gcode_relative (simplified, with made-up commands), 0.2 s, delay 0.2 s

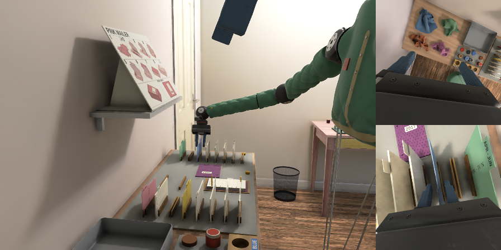R 686 -688 88, 5 57 -82, 100 -10 0, 31. L 587 760 605, 36 2 -93, 4 -100 0, 110. Base. Camera 599 1050 573, 9 -97 -21, -100 -9 -1

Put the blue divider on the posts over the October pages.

T1 G91 G1 X0.0 Y0.0 Z0.0 A0.0 B0.0 C0.0 S0.0
